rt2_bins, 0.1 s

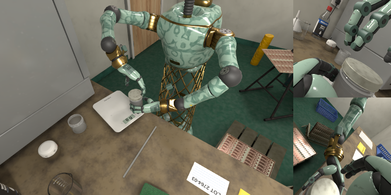R 428 -30 152, 0 0 -100, 0 100 0, 77, tips 13 -5 104, 18 84 105, 3 84 105. L 429 -25 69, -14 -96 -26, -99 14 0, 52, tips 12 -7 104, 17 -72 105, 3 -72 105. Camera 795 304 607, -55 -41 -72, -58 81 -2

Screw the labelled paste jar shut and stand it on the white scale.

0 128 128 123 128 128 128 12 128 128 128 128 128 128 128 128 128 128 128 128 128 128 128 136 128 128 128 128 128 128 128 128 128
